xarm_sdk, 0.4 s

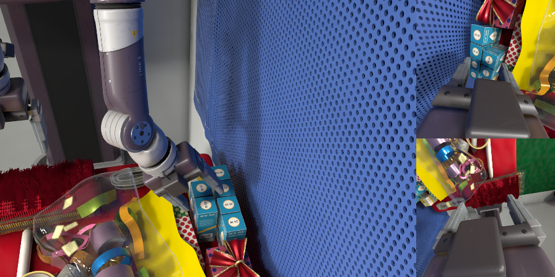R 412 -39 261, 0 0 -100, 0 -100 0, 94. L 474 276 138, 1 54 -84, -2 -84 -54, 66. Camera 977 154 803, -69 18 -71, 21 98 4
right.set_servo_cartesian([412.2, -38.8, 260.5, 180.0, -0.1, 0.0])
right.set_gripper_position(850)
left.set_servo_cartesian([473.6, 276.0, 137.8, -147.4, 0.0, -1.1])
left.set_gripper_position(601)

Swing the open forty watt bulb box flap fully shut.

right.set_servo_cartesian([412.0, -38.8, 260.7, 180.0, -0.1, 0.0])
left.set_servo_cartesian([473.8, 264.1, 206.9, -160.6, 0.4, -1.0])
left.set_gripper_position(850)
